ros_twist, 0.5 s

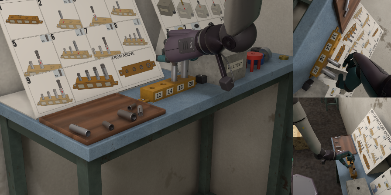R 521 -316 90, 45 -83 -33, 85 51 -11, 14, tips 17 27 107, 17 67 108, 6 44 74, -10 40 66, -22 40 59. Camera 87 649 364, 45 -82 -34, -88 -48 0

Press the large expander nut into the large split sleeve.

twist: {linear: {x: -0.008, y: -0.005, z: -0.024}, angular: {x: 0.00, y: 0.00, z: 0.00}}
gripper: {position: 0.014}
thumb: {thumb_x: 0.000, thumb_y: 0.000, thumb_z: 0.000}
index: {index_x: 0.000, index_y: 0.000, index_z: 0.000}
middle: {middle_x: 0.000, middle_y: 0.000, middle_z: 0.000}
ring: {ring_x: 0.000, ring_y: 0.000, ring_z: 0.000}
little: {little_x: 0.002, little_y: -0.002, little_z: 0.002}
